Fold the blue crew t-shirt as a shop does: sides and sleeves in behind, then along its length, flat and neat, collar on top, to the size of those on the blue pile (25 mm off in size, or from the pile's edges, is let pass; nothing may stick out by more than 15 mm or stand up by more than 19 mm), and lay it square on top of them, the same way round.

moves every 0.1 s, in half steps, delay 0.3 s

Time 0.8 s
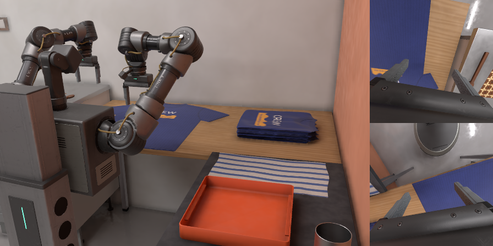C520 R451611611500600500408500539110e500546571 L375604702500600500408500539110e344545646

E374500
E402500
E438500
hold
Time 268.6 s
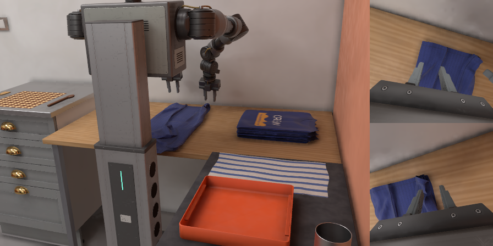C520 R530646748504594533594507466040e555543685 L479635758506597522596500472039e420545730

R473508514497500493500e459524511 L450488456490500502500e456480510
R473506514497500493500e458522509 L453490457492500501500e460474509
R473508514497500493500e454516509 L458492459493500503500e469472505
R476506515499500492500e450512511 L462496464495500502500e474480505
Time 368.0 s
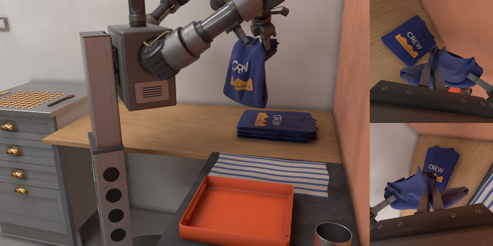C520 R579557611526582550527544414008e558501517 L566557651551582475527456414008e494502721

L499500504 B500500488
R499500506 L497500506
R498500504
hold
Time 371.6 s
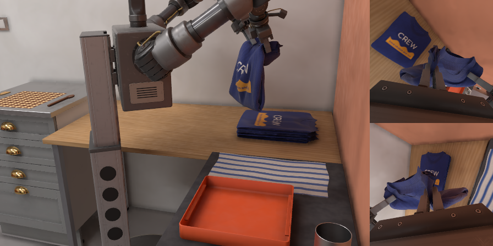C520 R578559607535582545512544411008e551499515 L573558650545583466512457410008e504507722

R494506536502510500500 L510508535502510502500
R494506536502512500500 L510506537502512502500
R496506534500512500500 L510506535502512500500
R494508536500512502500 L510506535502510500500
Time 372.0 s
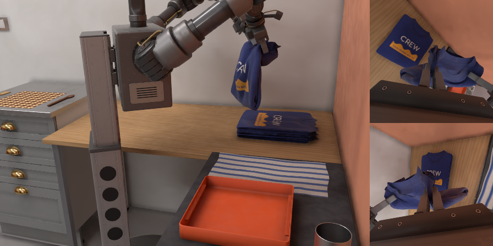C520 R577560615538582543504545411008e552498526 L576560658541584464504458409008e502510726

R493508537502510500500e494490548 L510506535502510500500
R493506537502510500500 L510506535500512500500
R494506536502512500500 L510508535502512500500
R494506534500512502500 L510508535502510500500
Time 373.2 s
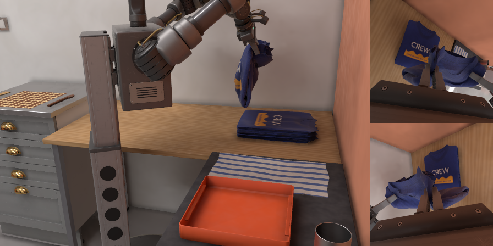C520 R574565638546582535483547413008e549496556 L582565680530585458482461409008e501514729

R498504520502506500500 L506504519500508500500
R498502518500506500500 L504502517500506500500
R498502516 L505502513502504500500
R497500512500504500500 L503502510502504500500
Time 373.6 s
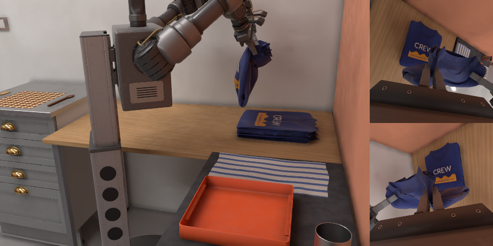C520 R574566643547582533479547414008e547497561 L584566685528586457478462410008e502514728

R497500508 L501502508
R500500504502502500500
hold
hold
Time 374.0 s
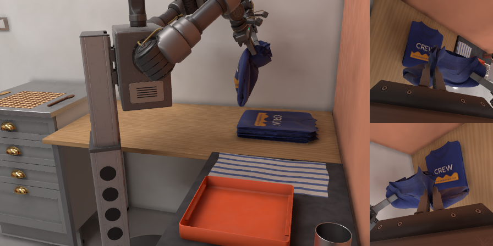C520 R573567647548582531476547415008e546498566 L585567688526586456475462411008e503513727

hold
hold
hold
R498502498 L500502500
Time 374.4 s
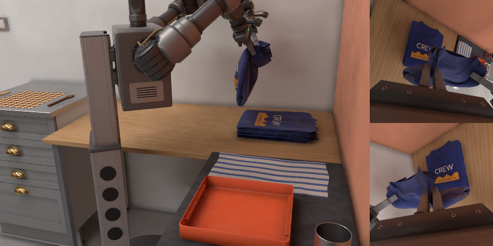C520 R573567648548581532476547415008e546498567 L585567688526586456474463411008e503513727

R500514498e496510502 L500514500e496508498
R500530500e496528502 L500530500e496524498
R500544500e498544502 L500544500e498542500
R500550500e502548502 L500550500e500548502
R500552500e502548502 L500550500e500548502
R500544500e500544502 L500542498e500544500
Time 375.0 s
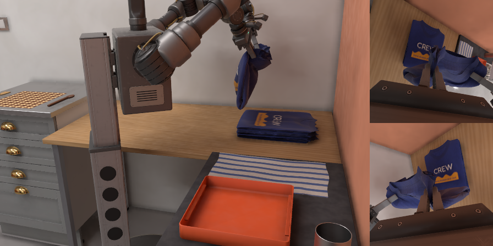C520 R573571647548582532476547415008e546501567 L585571688526586456475463411008e503516727

R498526498e496532500 L498526498e500532496
hold
R498498498
hold
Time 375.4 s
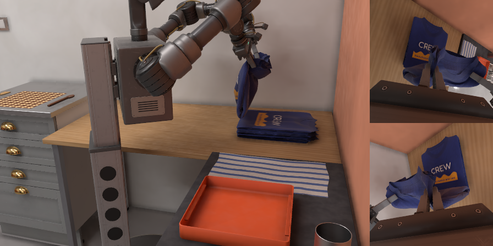C520 R573582648548582532476547415008e546510567 L585581689526586456475462411008e503526727

L500500500
hold
hold
hold
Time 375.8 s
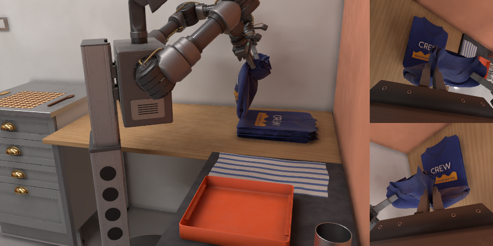C520 R573582647548581532476547415008e545512566 L585582688526586456474463411008e503528727

hold
hold
hold
hold
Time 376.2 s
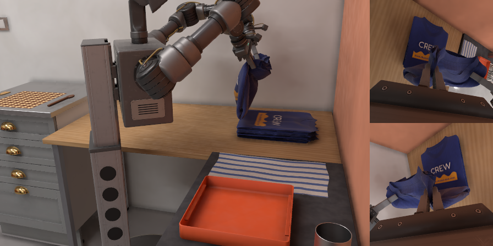C520 R573582647548582532476547415008e546512566 L585582688526586456474463411008e503528727

hold
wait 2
R498504502500502502500 L498502500500502500500
R494508501 L498508502
R492512503500504500500 L498512504500504500500
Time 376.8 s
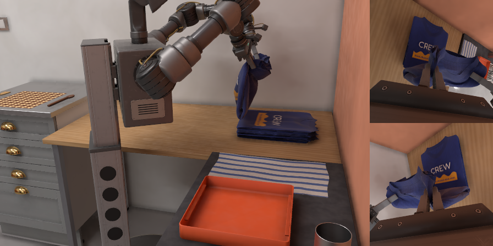C520 R573582647548582532476547415008e546512566 L585582688526586456474463411008e503528727

R491514505500504500500 L498514504500504500500
R491518505500506500500 L498516502500504500500
R494520503500506500500 L498522502500506500500
R494524501500504500500 L500524500
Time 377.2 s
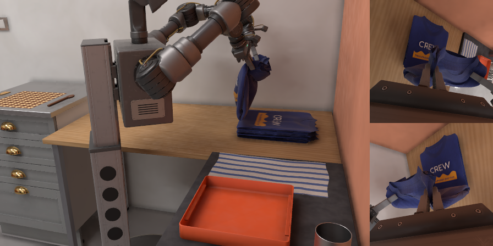C520 R572584648549582531474547416008e545513569 L585584689525586456472463411008e503529727

R496524502500504500500 L500526500500504500500
R500526500 L504526498500502498500
R506528497498502500500 L506528497
R515528494 L515526496502498496500
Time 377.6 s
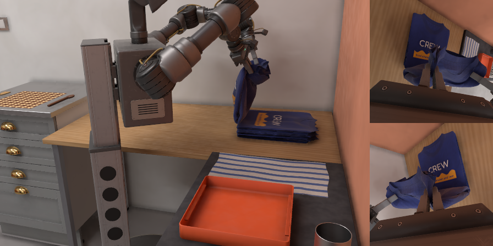C520 R571588649550582529472547417008e545515571 L585588689524586455470462412008e504531728

R521524492498502498500 L521524492503498494500
R525522491498502498500 L523524491503498494500
R525522491496502498500 L523522491503498494500
R523522491496502498500 L523520493502498496500
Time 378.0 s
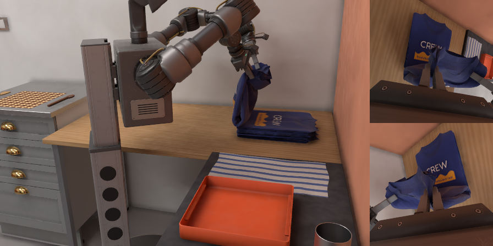C520 R573594648550582528471546416008e547518572 L587594689526586456469464412008e505534729

R523520491496502498500 L523518493502498496500
R525518489496502498500 L525518491503498494500
R525518489 L525518489503498494500
R525516491498502498500 L525518491503498494500
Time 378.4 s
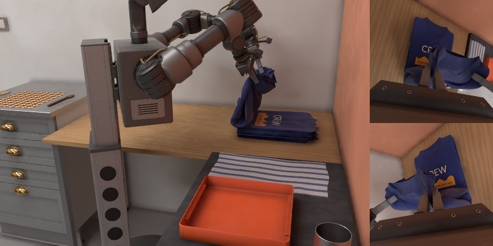C520 R578599647552581525471545415008e549521573 L592599687529586458470466411008e508537728

R527518489496502498500 L525516491503498494500
R525518489496502498500 L525518491502498496500
R525518491496500498500 L523518491502498496500
R525518491496500498500 L525518491502498496500
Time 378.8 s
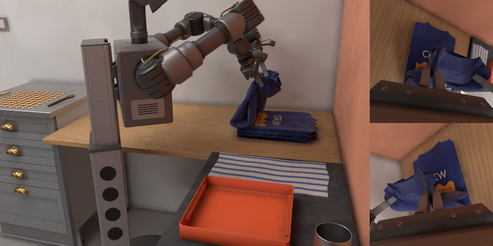C520 R584602645554581523471543415008e551524572 L597602685533585460470469410008e511539726

R525520489 L523518493502498496500
R523518491498502498500 L523520491502500496500
R523518491 L523520491502500496500
R523520491496500498500e504510500 L523520493502498496500
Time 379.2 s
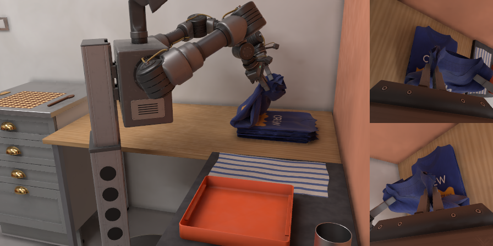C520 R589606643555581521471541414008e553527572 L602606683535585461470471409008e515542723

R525520491e504510500 L523520493504498497500
R523520493498500500500 L523520491504498497500
R523520491498500500500 L523520491502498496500
R524522489496500500500 L521520492502500496500
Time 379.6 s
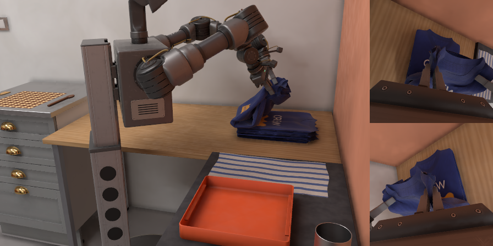C520 R594611641556580519472540413008e554530572 L607611682538585463470474408008e518544720

R523522491496500498500 L521520492502500496500
R523522493 L521522492502498496500
R523520491496502498500 L521522492504498497500
R523522491 L523522493504498497500
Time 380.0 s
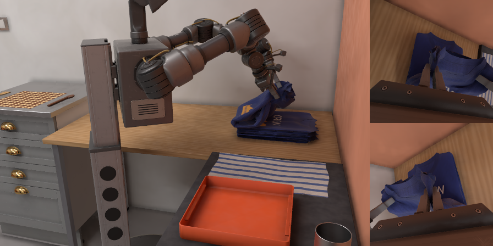C520 R600616639557580517472538412008e556534572 L613616680540585466470476407008e523548715

R521522492 L521522490502500496500
R521522490498500500500 L521524492502498496500
R521522490496500498500 L521522492503498494500
R521524492496500498500 L521522492
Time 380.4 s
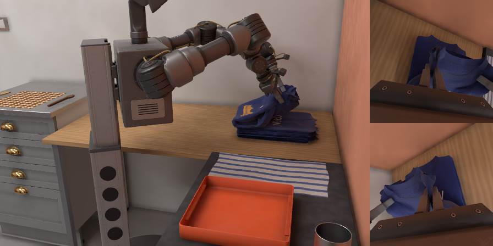C520 R604620638558580516472537411008e557537572 L617620678542585468471479407008e525550712

R521524492496502498500 L519522494502500496500
R519522492 L519522494502498496500
R517522494498500498500 L517522492502498496500
R515518494498500498500 L515520494502500496500
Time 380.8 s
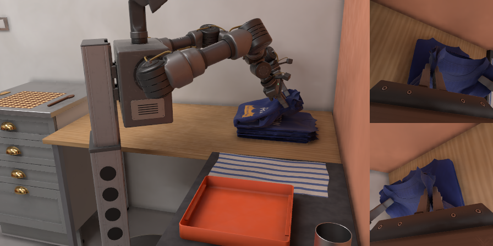C520 R609626636559580513472535411008e558542573 L622625677545584469471481406008e529555708

R513516493 L513516495502500496500
R511514495498502498500 L510514497
R510512497 L508512497500498498500
R506510499 L508508497
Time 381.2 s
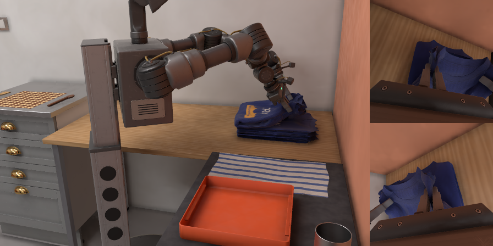C520 R612629635560579513473535410008e559545573 L625629676547583471471483406008e530558706

R506506497 L506506497502500498500
hold
hold
hold
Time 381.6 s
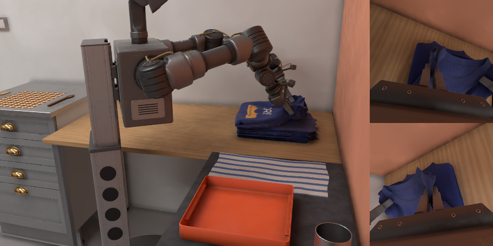C520 R614632634560579512473534410008e559548574 L627632675548583472472484405008e532560704

R498500500
hold
L500500500
hold
hold
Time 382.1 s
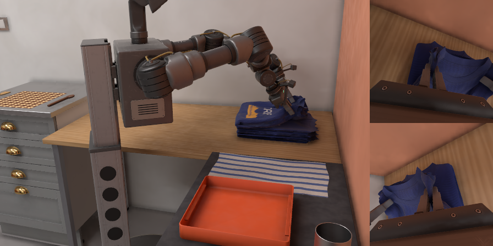C520 R614632634560579512473534410008e560548573 L627632675548583472472485405008e532560703

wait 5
R502502498 L500502498
L502504498
R504506498 L506506499
R506508497 L508506497500502498500
R508510497 L509508495
R511508495500502498500 L510510497
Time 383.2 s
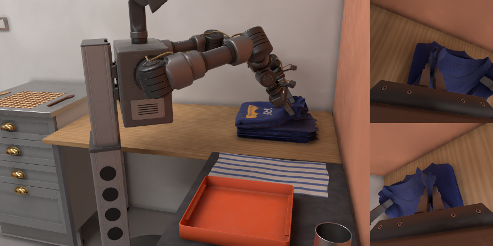C520 R615632634560579512473534410008e560549573 L627633675548583472472485405008e532561702

R510508497e504516502 L513510495
R510510497498502500500e502518498 L513510495502502498500
R511512495498502500500e504522500 L513510495
R511510495e502514498 L513510495502500498500
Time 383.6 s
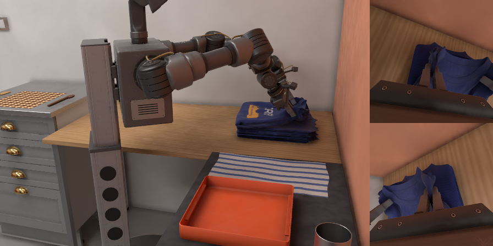C520 R616634633561579512472535410008e560550573 L629634674549583472471485406008e533562701

R511508495500502498500 L513510495
R511508495 L513508495502500498500
R511510495 L513508495
R513508495500502500500 L513508495500502498500
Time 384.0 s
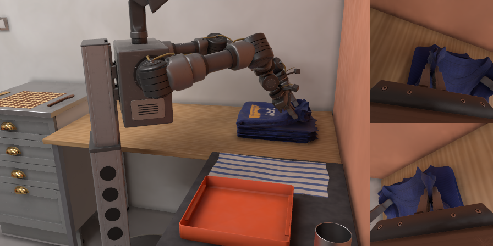C520 R619637632561578510472534410008e561554573 L632637673549583472470486406008e536565695

R513508495 L513508495
R510506497 L511506495
R506504497 L508504497502500498500
R504502498 L506504497
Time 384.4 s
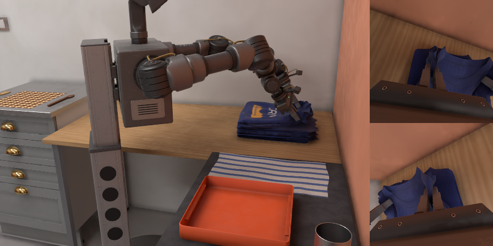C520 R621638632562578510471534411008e561556573 L634638673549582473469487406008e537567692

R502502498
hold
hold
hold
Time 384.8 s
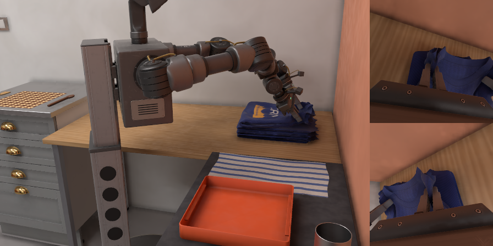C520 R623639631562578510471534411008e561557573 L636640672550582473469488406008e538569688

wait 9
R500502498498500500510 L502500500500500500506
R499502494496500502516 L503500504500498498516
R499504490491500505500 L505502507
R497506488489498507522 L505504513502498496519
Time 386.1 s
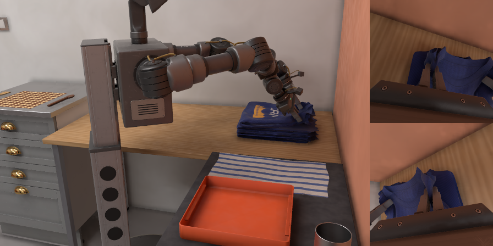C520 R623640631562578510471534411008e561557573 L636639672550582473469488406008e538569688

R496508485487498508500e497510508 L506506515502500496500
R496510481487498510514e499516506 L506508519502500496514
R496510481487498510500 L508510517502498496500
R496510479487498510510 L508510519503498494511
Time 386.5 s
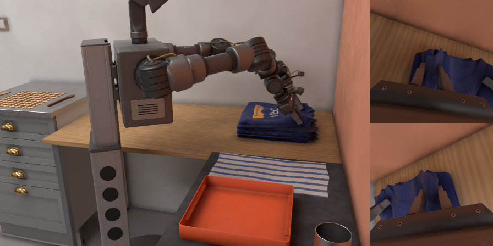C520 R622641629559581505471528408038e561558575 L637640674552582474470489405039e538570689

R494508481489498511500 L506510517
R496508483491498509504 L506508519502498496503
R498506486493498507500 L505506513
R501506488495498505500 L503506506500500498500
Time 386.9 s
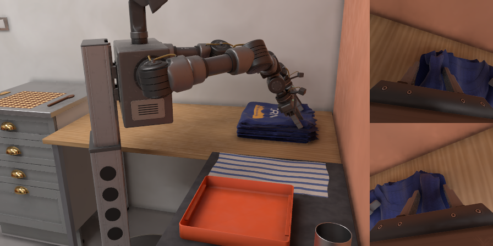C520 R622643625553585499470518406061e560559576 L639642677554581476470492405062e538572689

R501504492 L503504504500500498500
R500502496500500502500
R500500498
hold
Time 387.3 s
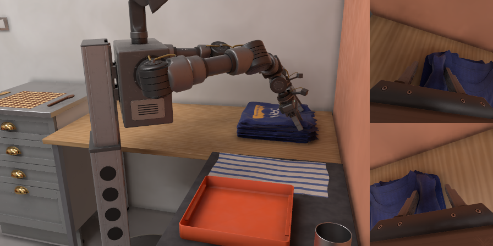C520 R621644622548588495471511405066e560560577 L640644680556580477470493405066e538574688

L500500500
hold
hold
hold
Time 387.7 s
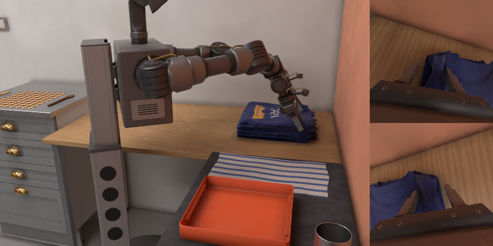C520 R621644622548588495471511405065e560560577 L640644680556579477471493405066e538574688

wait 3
R500504500 L500502500
R500506498 L500504500
R500510498 L500506502
R500510498 L500506502
R500512498 L502506502
R500514498 L502506502
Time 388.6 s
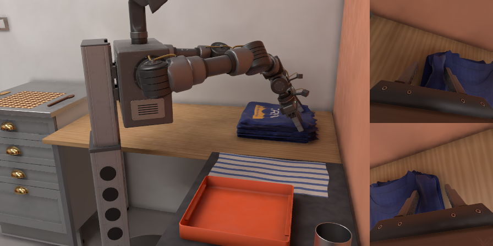C520 R622645622548588495471511405066e560561577 L640644680556579477471493405066e538575688

R500514496
hold
R500514498
hold
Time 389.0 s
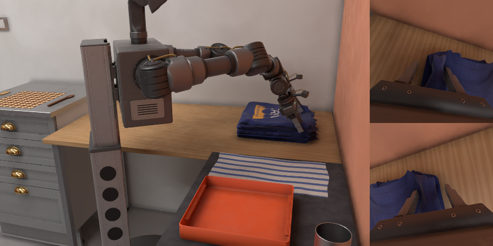C520 R621646622548587496471512405066e560561576 L640645680556579477471493405066e538576687

hold
hold
L504504502500500500500
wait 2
L502504500
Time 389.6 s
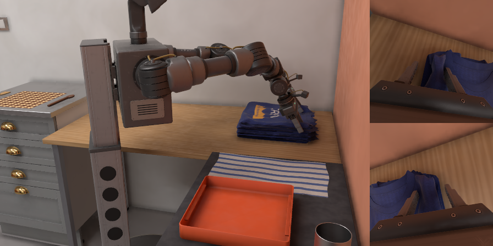C520 R621646622549587497471513405066e561561576 L639645680556579477471493405066e538576688

hold
hold
hold
hold
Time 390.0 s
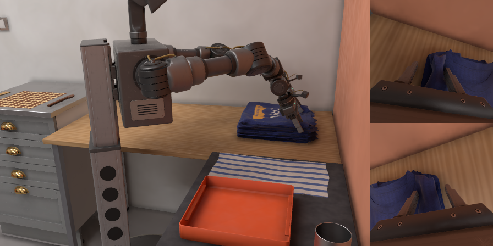C520 R621646622549587497471513405066e561561575 L640645680557579477471493405066e538576688

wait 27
R498512498 L504500500
R498508498 L504498500500500500497
R500506496 L504496502
R500504498 L505496505500498498492
L507498509
L509500511500500496495
L509500509
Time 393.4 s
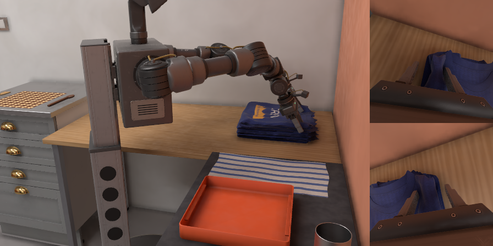C520 R622646622548587497471512405066e560561576 L640644681557579477471493405058e538575688

L509500509500500496495
L507502507
L509502509500500496495
L509500509
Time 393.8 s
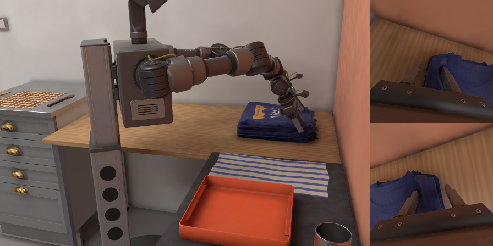C520 R622645622548588496471512405066e560561576 L641644683558578477471494405053e538576687

L509500511500498498495
L509502509500498498500
L509502507500500496496
L507500507
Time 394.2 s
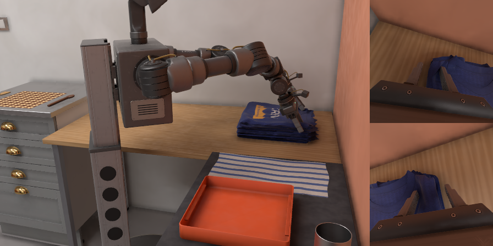C520 R622645622548588496471512405066e560561576 L643644684560577477471494405043e538578686

L507498509500500498500
L505494509e500502500
L503488506e497492510
L502480504e498476518
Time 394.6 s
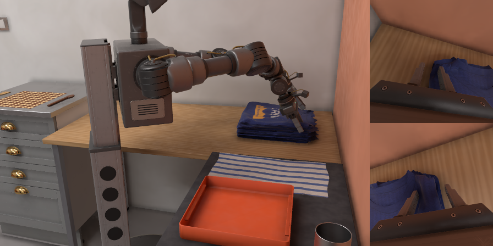C520 R622645622548588496471512405066e560561576 L644643686562575477471495404034e538581683

L498474502e499464526
L492470497e493454541
L487466490500500502500e490448547
L484470486e489456545
